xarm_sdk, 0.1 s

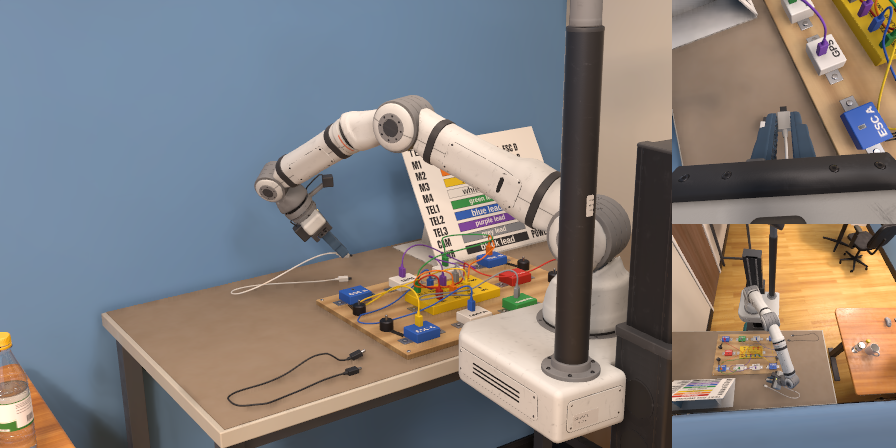R 668 165 911, -14 -62 -77, -97 24 -1, 14. Base. Camera -1082 1056 1576, 85 -43 -29, -46 -89 -3
arm.set_servo_cartesian([668.2, 165.3, 910.9, -179.0, -39.8, -104.5])
arm.set_gripper_position(106)
base.move(0.0, 0.0, 0.0)

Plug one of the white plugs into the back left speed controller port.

arm.set_servo_cartesian([657.7, 163.9, 956.0, -179.9, -23.8, -100.4])
arm.set_gripper_position(0)
base.move(0.1, 0.0, 0.0)
